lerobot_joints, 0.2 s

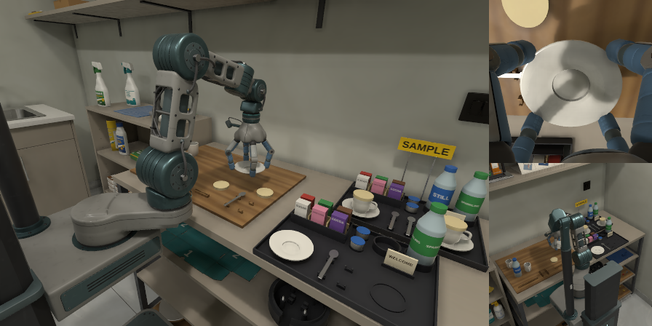R joints 45 -43 6 109 -1 64 43, 516 -126 964, 0 0 -100, 72 -69 0, 104, tips 0 -60 157, 61 0 158, 0 63 157, -62 0 158. Torso joints 548. Base. Camera -165 -596 1319, 75 54 -39, 59 -80 3
{"j1.pos": 45.0, "j2.pos": -43.2, "j3.pos": 6.3, "j4.pos": 109.2, "j5.pos": -0.5, "j6.pos": 64.4, "j7.pos": 42.7, "grip.pos": 65, "thumb_x.pos": 0.0, "thumb_y.pos": -60.0, "thumb_z.pos": 157.2, "index_x.pos": 61.2, "index_y.pos": 0.0, "index_z.pos": 157.6, "middle_x.pos": 0.0, "middle_y.pos": 63.4, "middle_z.pos": 157.5, "ring_x.pos": -62.3, "ring_y.pos": 0.0, "ring_z.pos": 157.6, "t1.pos": 548.3, "forward.pos": 0.0, "left.pos": 0.0, "turn_left.pos": 0.0}

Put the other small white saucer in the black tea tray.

{"j1.pos": 50.0, "j2.pos": -41.0, "j3.pos": 4.9, "j4.pos": 109.5, "j5.pos": 0.0, "j6.pos": 65.7, "j7.pos": 35.2, "grip.pos": 56, "thumb_x.pos": 0.0, "thumb_y.pos": -47.8, "thumb_z.pos": 156.1, "index_x.pos": 44.1, "index_y.pos": 0.0, "index_z.pos": 155.6, "middle_x.pos": 0.0, "middle_y.pos": 44.7, "middle_z.pos": 155.5, "ring_x.pos": -43.2, "ring_y.pos": 0.0, "ring_z.pos": 155.5, "t1.pos": 548.3, "forward.pos": 0.0, "left.pos": 0.0, "turn_left.pos": 0.0}
